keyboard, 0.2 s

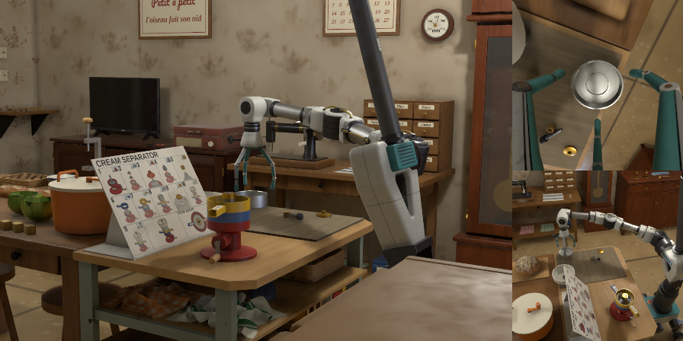R -14 441 2614, 0 100 0, 67 0 74, 141, tips 0 -77 199, 67 38 200, -67 38 200. Base. Camera 526, 0 14 99, 100 -1 0

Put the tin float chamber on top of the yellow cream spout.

> f3 x1 thumb 0 1 0 index -1 0 0 middle 1 0 0
